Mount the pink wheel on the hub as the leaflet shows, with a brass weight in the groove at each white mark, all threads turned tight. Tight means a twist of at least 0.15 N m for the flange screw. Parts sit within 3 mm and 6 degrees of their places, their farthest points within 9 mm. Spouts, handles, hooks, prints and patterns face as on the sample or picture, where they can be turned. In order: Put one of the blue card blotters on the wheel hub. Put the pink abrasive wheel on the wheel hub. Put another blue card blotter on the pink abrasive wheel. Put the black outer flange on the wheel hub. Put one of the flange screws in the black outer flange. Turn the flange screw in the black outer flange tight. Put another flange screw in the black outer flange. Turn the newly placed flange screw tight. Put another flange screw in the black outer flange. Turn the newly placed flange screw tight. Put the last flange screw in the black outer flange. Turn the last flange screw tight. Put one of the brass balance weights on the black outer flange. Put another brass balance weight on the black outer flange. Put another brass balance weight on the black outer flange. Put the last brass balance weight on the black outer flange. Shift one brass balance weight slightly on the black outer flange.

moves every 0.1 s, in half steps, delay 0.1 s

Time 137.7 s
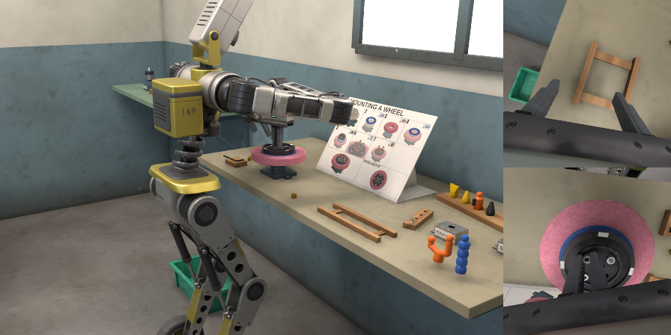C517 R524625713501600500431501572010e567580656 L512632791540587530560500420082e428572810

R498502500502618502500
R498502500500620502500e504488497
R498502500500620500500e506476499
R498502500500618500500
R498502500502618500500
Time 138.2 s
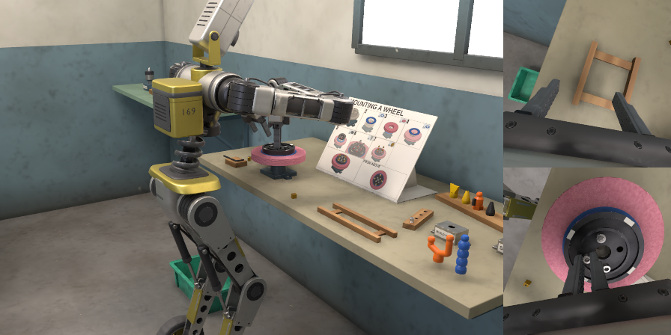C517 R524625712501600500534500594010e567579656 L512632791540587530560500420082e428572810

R498502502502618500500
R498502502502618500500
R498502502502618500500
R498502502502618500500e502490500
R498502502502618500500e504482499
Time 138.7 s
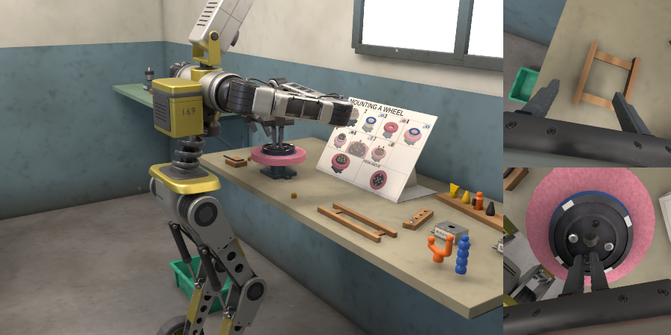C517 R524625712501600500599499511010e567581656 L512631791540587530560500420082e428572810

R498502502502616500500
R498502502502616500500
R498502502502618500500
R498502502502618500500
R498502502502618502500e498504500
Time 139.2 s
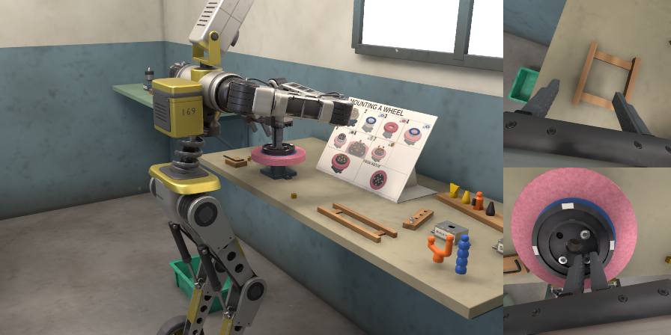C517 R524625712501600500555499417010e567581656 L512631791540587530560500420082e428572810

R498502502502618502500e504484497
R498502502500618500500
R500502500500610500500
R500502500502568500500
R500502500500524500500
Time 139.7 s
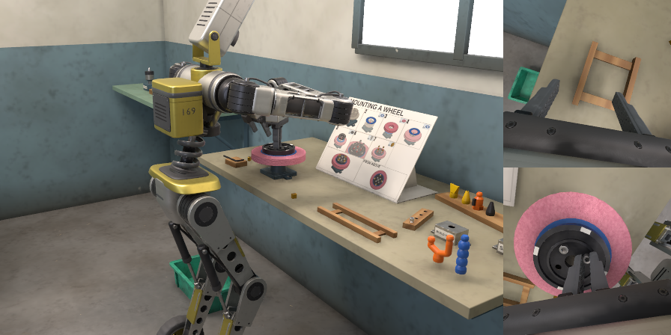C517 R524625713501600500452500412010e567580656 L512631791540587530560500420082e428572810

hold
hold
R498502500500450500510
R498502500500400500500
R498500500500380500500
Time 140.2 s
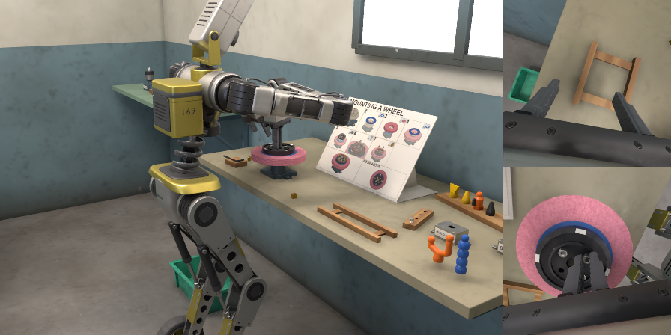C517 R523625713501600500454500411015e567580656 L512631791540587530560500420082e428572810

R500498500500380500500
R500500498498380500500e502486500
R500500500498380500500
R500500500500380500500
R500500500500380500500
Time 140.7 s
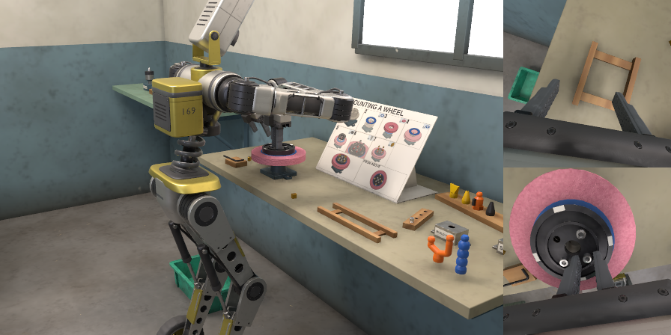C517 R523625712500600500551499414020e568577656 L512631791540587530560500420082e428572810

R500500500500380500500
R500500500500382500500
R500500500500382500500
R500500500500380500500
R500500500498380500500
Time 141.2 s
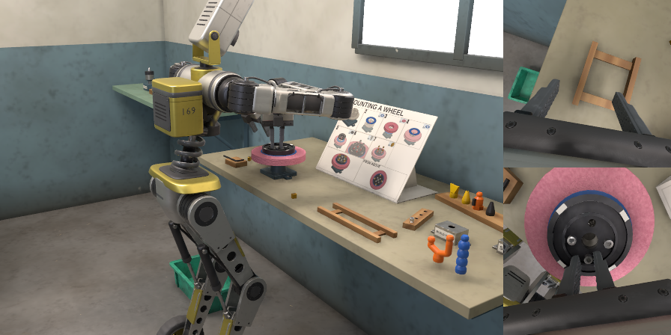C517 R523625712501600500598499519020e568575656 L512632791540587530560500420082e428572810

R500500500498380500500
R500500500500380500500
R500500500500382500500
R500500500500382500500
R500500500498380500500
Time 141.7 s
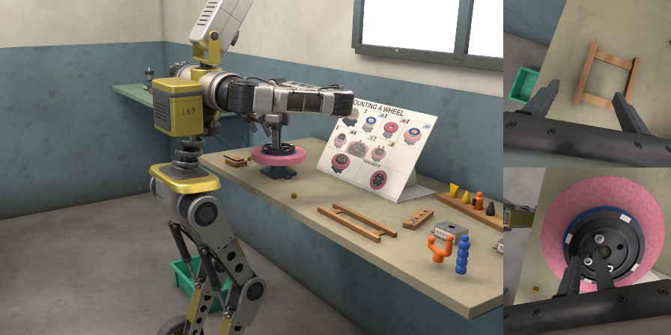C517 R523625712501600500525500597020e568574656 L512631791540587530560500420082e428572810

R500500500498380500500
R500500500500380500500
R500500500500380500500
R500500500500380500500
R500500500498382500500
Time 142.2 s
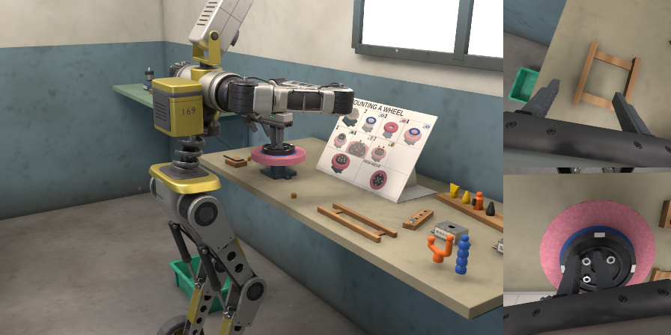C517 R523625712501600500431500573020e568572656 L512632791540587530560500420082e428572810

R502500500498382500500
R500500500500380500500e502488498
R500500500500388500500
R500500500500430500500
R500500500500474500500
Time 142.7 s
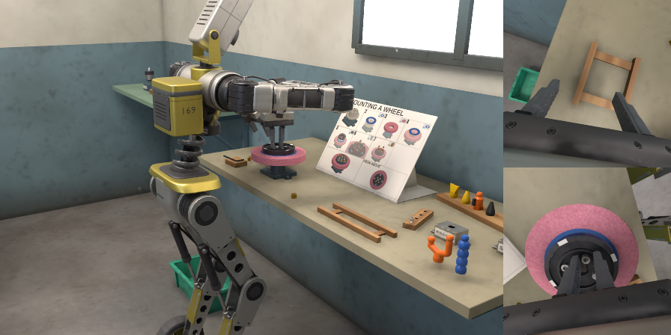C517 R523625712500600500404500471020e568570656 L512631791540587530560500420082e428572810

R500500500500496500500
hold
R500500500500510500480
R500500500500550500500
R498500498500594502500
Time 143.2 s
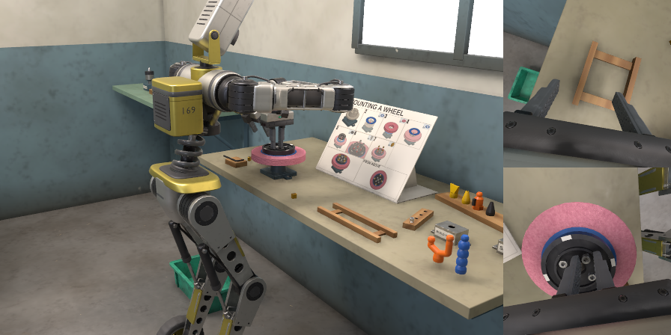C517 R524625713501600500411501454012e568570656 L512632791540587530560500420082e428572810

R498500498500616500500
R498500498500620500500
R498500498500620502500
R498500498500620502500
R498500498500620500500e500498502
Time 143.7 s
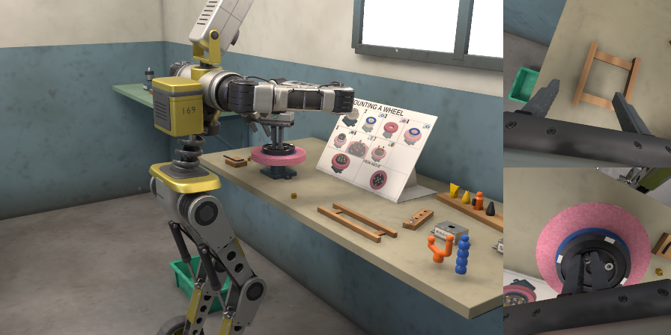C517 R524626713501600500414501550012e568572656 L512632791540587530560500420082e428572810

R498500498500620500500
R498500498500620502500
R498500498502620502500
R498500500502620500500
R498500500500620500500
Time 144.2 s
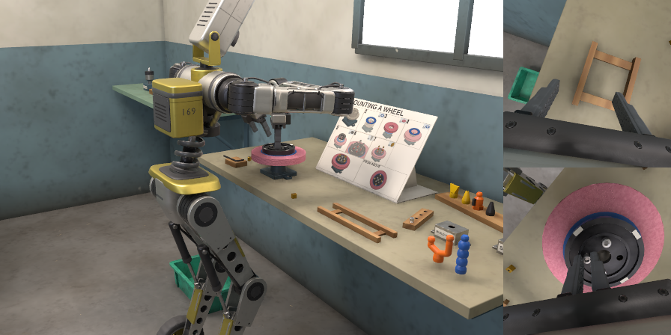C517 R524626712500600500496500600012e568573656 L512631791540587530560500420082e428572810

R498500500500620500500
R498500500502620500500
R498500500502618500500
R498500500502618500500
R498500500500620500500
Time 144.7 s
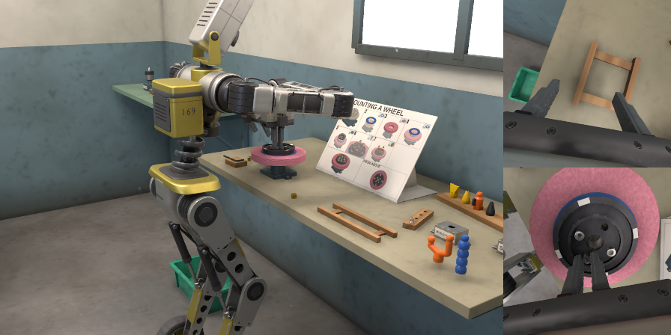C517 R524626712501600500593499537012e568575656 L512632791540587530560500420082e428572810

R498500500500620500500
R498498500502620500500
R498498500502620500500e500504498
R500498500500618500500
R500498500500618500500
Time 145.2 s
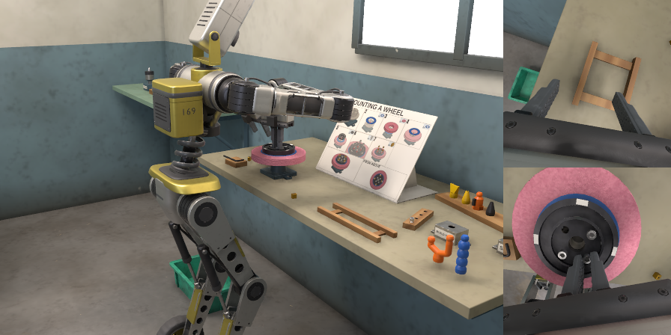C517 R524626712501600500581499441012e568577656 L512632791540587530560500420082e428572810

R500498500500620500500
R500498500500620500500
R500498500502620500500e500502500
R500498500502612500500
R500498500500570500500
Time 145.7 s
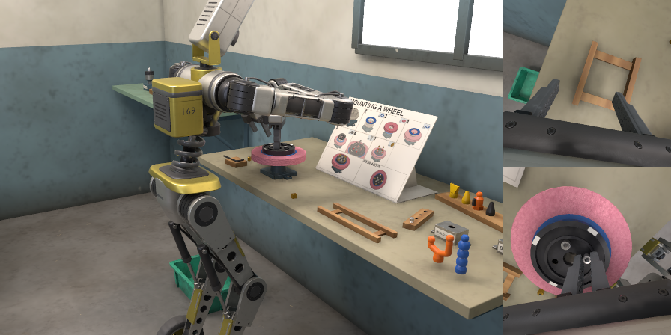C517 R523626713500600500471500404012e567579656 L512632791540587530560500420082e428572810

hold
R500498498500504500500
hold
hold
R500498498500450500510
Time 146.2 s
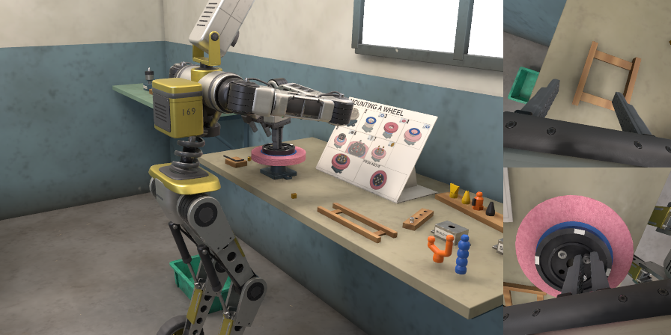C517 R524626713500600500443500418012e567580656 L512632791540587530560500420082e428572810

R500498500498400500508
R500500500498382500500
R500500500500380500500
R500500500500380500500
R500500500500380500500
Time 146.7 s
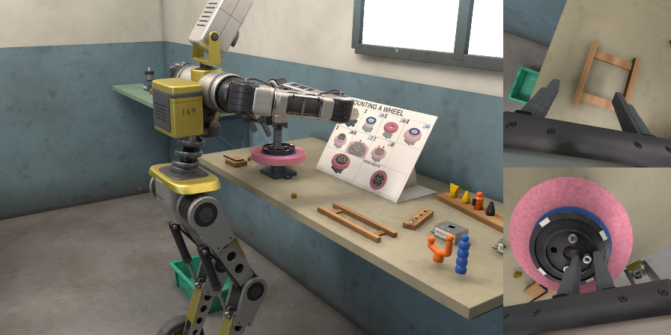C517 R523625712500600500531500405020e568578656 L512632791540587530560500420082e428572810

R500500500500380500500
R500500500500382500500
R500500500500382500500
R500500500500380500500
R500500500500380500500
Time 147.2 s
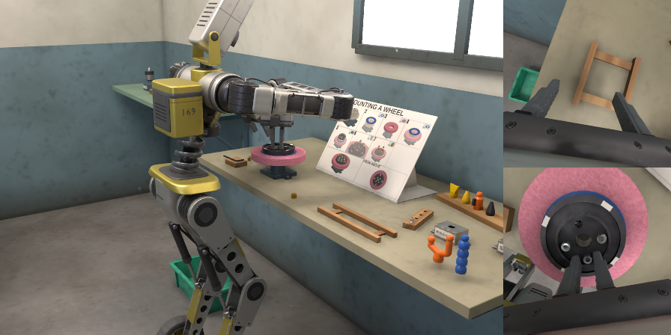C517 R523626712500600500599500486020e568576656 L512632791540587530560500420082e428572810

R500500500500380500500e502488498
R500500500498380500500
R500500500498382500500
R500500500500382500500
R500500500500380500500
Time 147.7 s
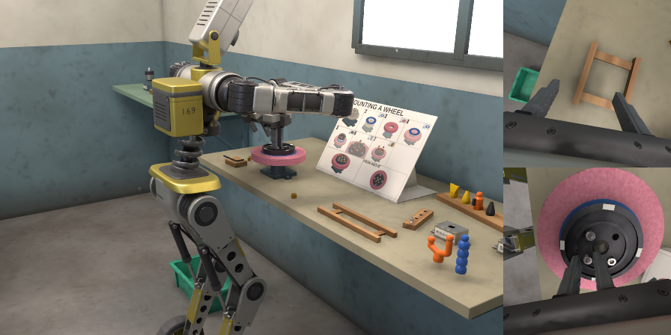C517 R523626712500600500556500583020e568574656 L512632791540587530560500420082e428572810

R500500500500380500500
R500500500500380500500
R500500500500380500500
R500500500498382500500
R500500500498382500500
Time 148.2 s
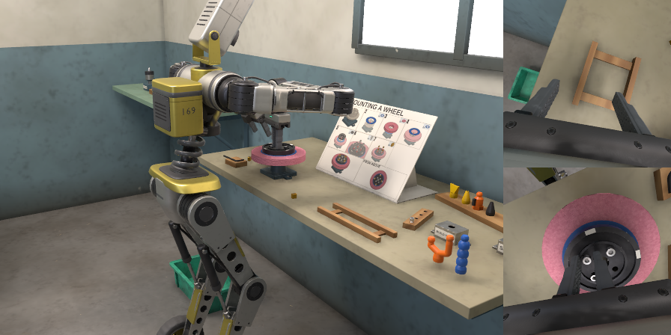C517 R523626712500600500459500591020e568573656 L512632791540587530560500420082e428572810

R500500500500380500500
R500500500500380500500
R502500500500380500500
R500500500500380500500
R500500500500390500500
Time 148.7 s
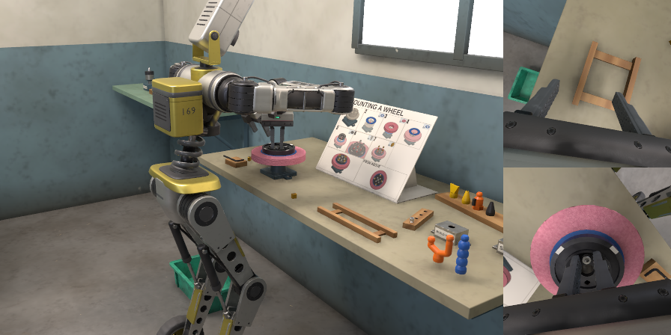C517 R523626712500600500400500503020e568571656 L512631791540587530560500420082e428572810

R500500500498430500500
hold
R500500500500496500500
hold
R500500500500508500480
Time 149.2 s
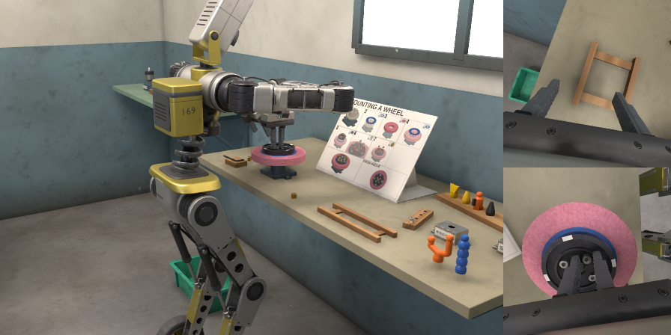C517 R524626712500600500413500451020e568571656 L512632791540587530560500420082e428572810

R500500500500550500500
R500500500500596500500e502498498
R498500500500616500500
R500500500500618500500
R500500500502620500500
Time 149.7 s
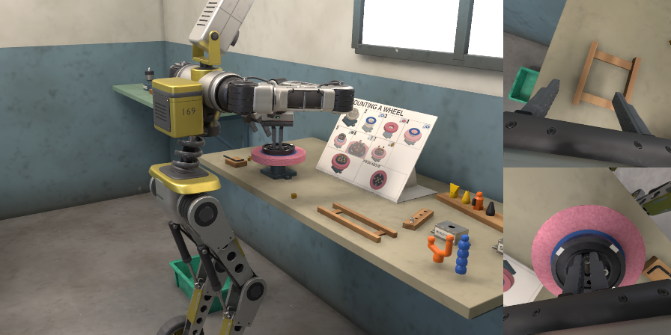C517 R524626712500600500402500519010e568571656 L512632791540587530560500420082e428572810

R500500500502620500500
R500500500500620500500
R500498498500620500500
R500498500500620500500
R500498500500618500500e500502500
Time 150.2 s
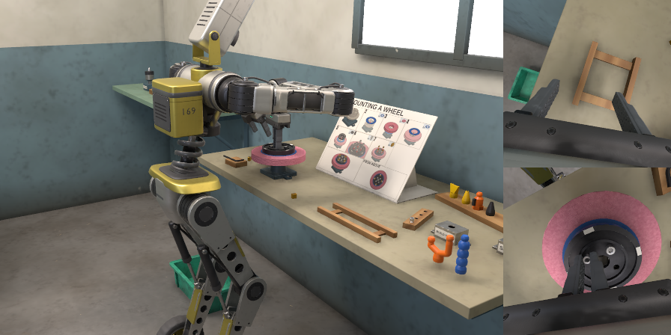C517 R524626712500600500475500597010e568573656 L512632791540587530560500420082e428572810

R500498500500618500500
R500498500500620500500
R500498500500620500500
R500498500500620500500
R500498500500620500500
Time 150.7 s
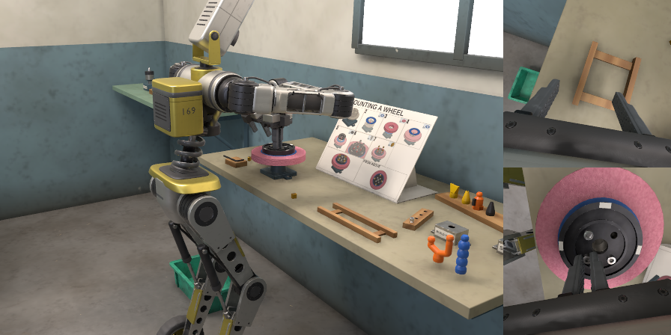C517 R524626712500600500576500565010e568574656 L512632791540587530560500420082e428572810

R500498500502620500500e500498500
R500498500502620500500
R500498500500620500500
R500498500500618500500
R500498500500618500500
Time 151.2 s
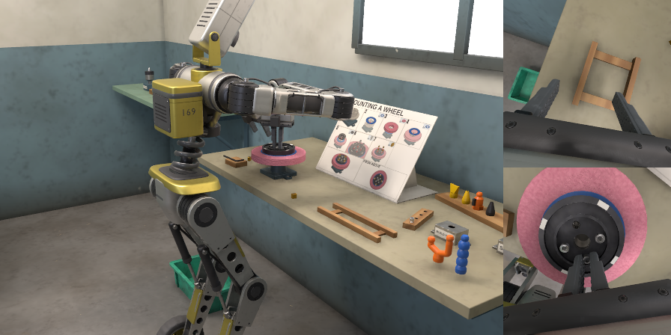C517 R524626712500600500596500470010e568576656 L512632791540587530560500420082e428573810

R500498500500620500500
R500498500500620500500
R500498500500620500500
R500498500500620500500
R500498500500620500500
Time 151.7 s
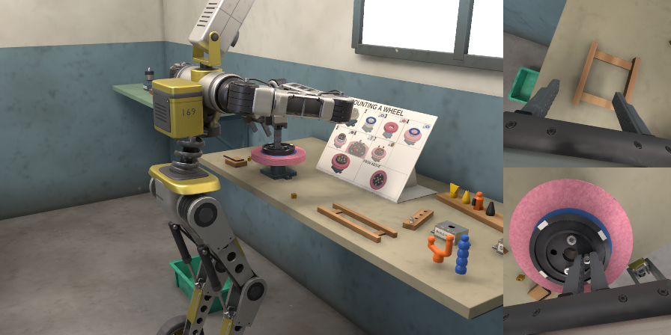C517 R524626712500600500504500400010e568578656 L512632791540587530560500420082e428573810

R500498498500612500500
R500498498500570500500
hold
R500498500500504500500
hold
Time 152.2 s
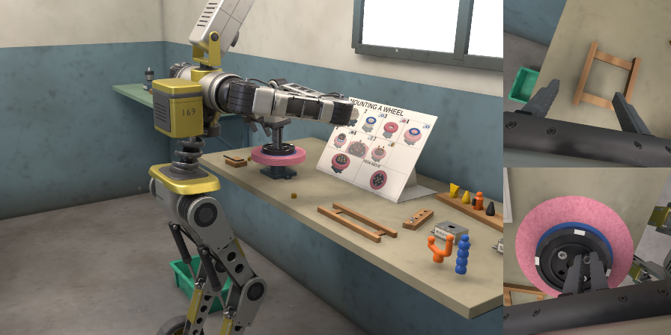C517 R524626712500600500443500418010e567580656 L512632791540587530560500420082e428573810

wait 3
R500496498
hold
hold
R500496498500450500510
R500496498500400500500
R500496498500382500500
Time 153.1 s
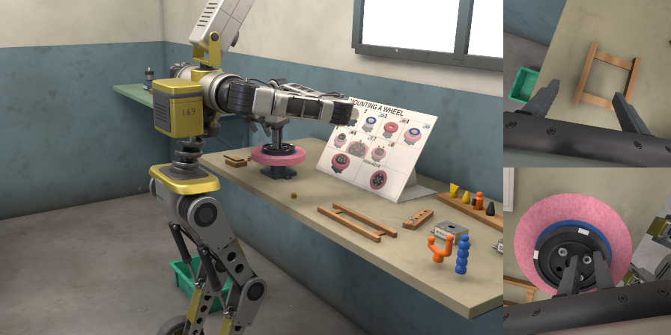C517 R524625712500600500465500406020e567580656 L512631791540587530560500420082e428573810

R500500500500380500500
R500502500500380500500e500482502
R500500500500380498500
R500500500500380500500
R500500500498380500500
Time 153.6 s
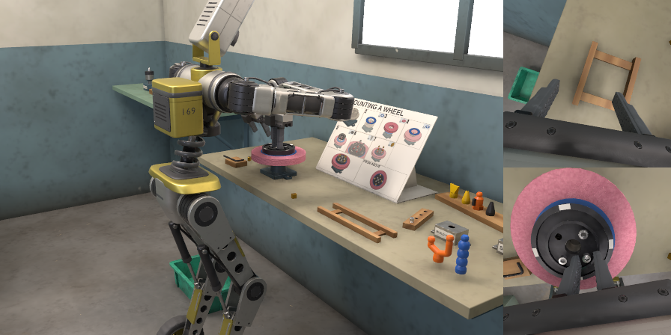C517 R524625712500600500569500428020e568576656 L512632791540587530560500420082e428572810

R500500500500382500500
R500500500500382500500
R500500500500380500500
R500500500500380500500
R500500500500380500500
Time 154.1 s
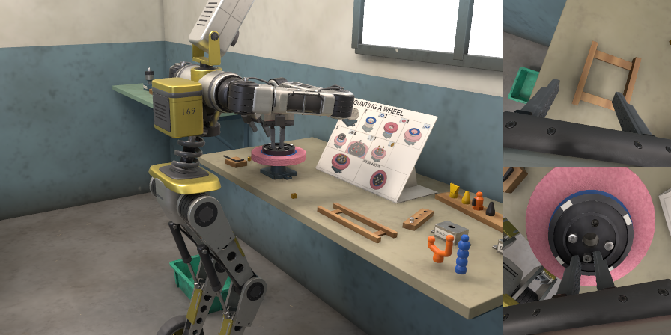C517 R524625712500600500595500530020e568575656 L512632791540587530560500420082e428572810

R500500500500380500500
R500500500500382500500
R500500500500382500500
R500500500498380500500
R500500500498380500500
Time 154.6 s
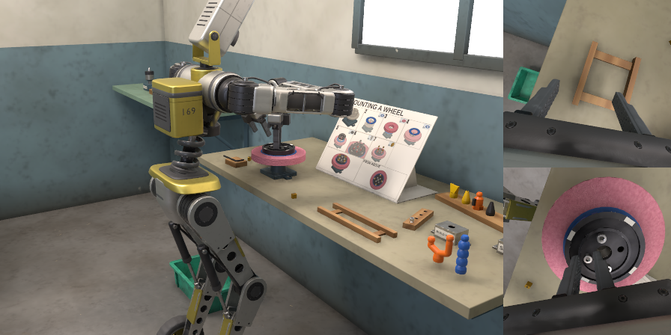C517 R523625712500600500514500599020e568573656 L512632791540587530560500420082e428572810

R500500500500380500500
R500500500500380500500
R500500500500380500500
R500500500500382500500
R500500500500382500500
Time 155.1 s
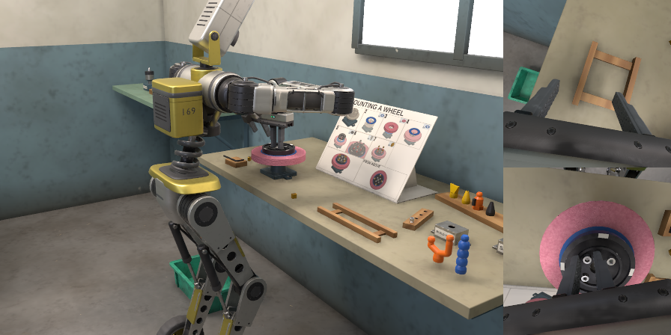C517 R523625712500600500417500556020e568572656 L512632791540587530560500420082e428572810

R500500500498380500500
R500498500498380500500e502488500
R500498500500388500500
R500500500500430500500
hold
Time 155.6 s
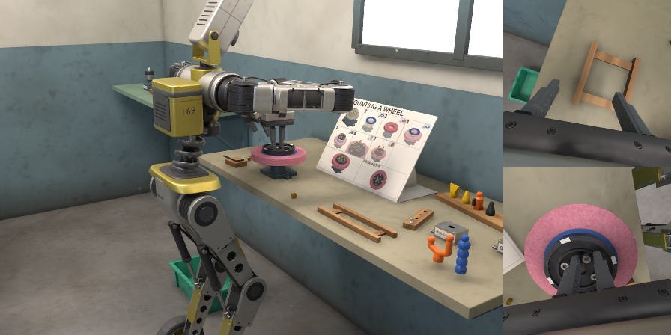C517 R523625712500600500410500456020e568570656 L512631791540587530560500420082e428572810

R500500500500496500500
R500500500
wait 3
R500502500
hold
hold
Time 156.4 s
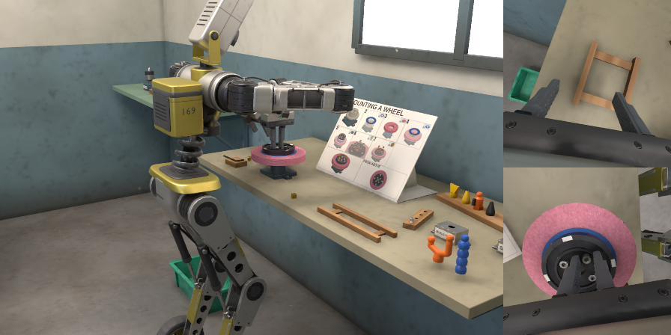C517 R524625712500600500412500452020e568570656 L512632791540587530560500420082e428572810

hold
R500500500500550500480
R500500500500600500500
R500500500500618500500
R500500500500618500500
R500500500500620500500
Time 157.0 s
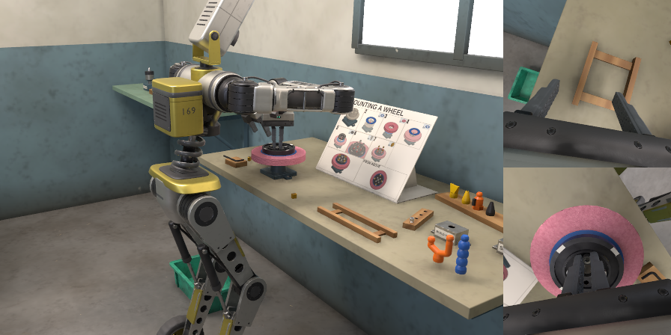C517 R524626712500600500400500508012e568571656 L512632791540587530560500420082e428572810

R500500500500620500500
R500500500500620500500e500500500
R500500502500620498500
R500500500500620498500
R500500500502618500500
